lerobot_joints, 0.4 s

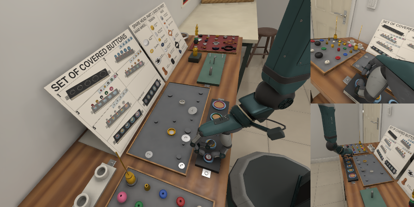R joints -52 54 127 -49 33, 332 405 32, -10 40 -91, 89 45 10, 7, tips 17 32 106, 18 63 108, 7 44 74. Torso joints 725. Camera 253 643 474, 55 -49 -68, -74 -67 -12
{"j1.pos": -52.5, "j2.pos": 53.6, "j3.pos": 127.3, "j4.pos": -48.9, "j5.pos": 32.7, "grip.pos": 7, "thumb_x.pos": 17.3, "thumb_y.pos": 31.7, "thumb_z.pos": 106.2, "index_x.pos": 18.0, "index_y.pos": 62.8, "index_z.pos": 107.9, "middle_x.pos": 6.6, "middle_y.pos": 43.9, "middle_z.pos": 74.2, "t1.pos": 725.4}

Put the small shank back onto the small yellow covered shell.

{"j1.pos": -51.6, "j2.pos": 53.0, "j3.pos": 121.5, "j4.pos": -42.3, "j5.pos": 40.5, "grip.pos": 8, "thumb_x.pos": 17.4, "thumb_y.pos": 31.2, "thumb_z.pos": 106.2, "index_x.pos": 17.6, "index_y.pos": 62.6, "index_z.pos": 107.8, "middle_x.pos": 6.6, "middle_y.pos": 44.0, "middle_z.pos": 74.5, "t1.pos": 725.4}
